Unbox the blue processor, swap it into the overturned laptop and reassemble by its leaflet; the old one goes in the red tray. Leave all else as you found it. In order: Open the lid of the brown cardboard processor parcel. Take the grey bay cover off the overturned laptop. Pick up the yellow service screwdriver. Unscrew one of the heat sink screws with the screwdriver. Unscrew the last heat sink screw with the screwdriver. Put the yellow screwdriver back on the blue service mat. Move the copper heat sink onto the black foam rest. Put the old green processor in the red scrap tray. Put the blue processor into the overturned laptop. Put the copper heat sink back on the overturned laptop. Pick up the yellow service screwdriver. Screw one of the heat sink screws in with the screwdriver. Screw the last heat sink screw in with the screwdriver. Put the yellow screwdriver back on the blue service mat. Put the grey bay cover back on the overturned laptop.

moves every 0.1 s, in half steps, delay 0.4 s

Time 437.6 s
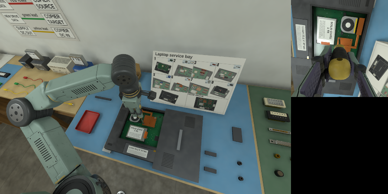C557 R480629317500600501496499600031e394591303

R502504499499436498500e501510508
hold
R500506500499496498500
hold
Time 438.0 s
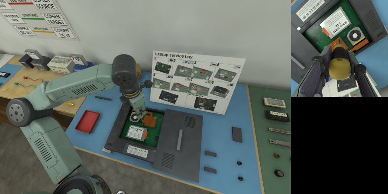C557 R480629317499600501426499568031e394591303

hold
R503498501
R503492501499508498500
R500490500499544498500
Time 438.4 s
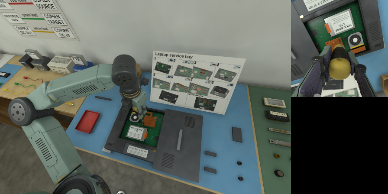C557 R480629317500600501420499560031e394591303

R498494501500584500500
R499500503501604502500e510540530
R499500503501606502500e508522516
R500498500500608500500e502508506
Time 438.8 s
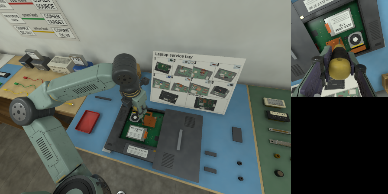C557 R480628317500600501429500570031e394593305

R501498502500606500500e499498498
R501500502501608502500e499494496
R499500503501606502500e500500500
R501500502500608500500e501502502
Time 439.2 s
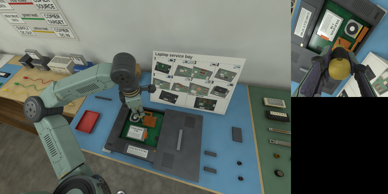C557 R480628317500600501499499600031e396599309

R501500502498606501500e499496498
R503500501501604502500e504504505
R503500501501606502500e504508507
R502500499500608500500e503500501
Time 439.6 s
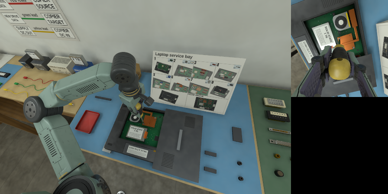C557 R480628318500600501571499570031e396599309

R502500499500606500500e499494496
R502498499500606500500e502498499
R502500499501598502500e503498501
R502504499500564500500
